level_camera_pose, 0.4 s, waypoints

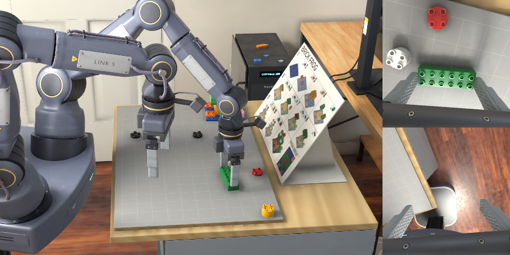R -64 744 1193, 0 100 0, -17 0 -99, 110. L 114 987 1509, 0 100 0, 23 0 -97, 93. Base. Camera 1031, 0 49 87, 100 -1 0
R484686548500600500483500401110 L529747627500600500523500403093 B500500500

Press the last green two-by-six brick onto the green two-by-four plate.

L529747627501600500523500403079
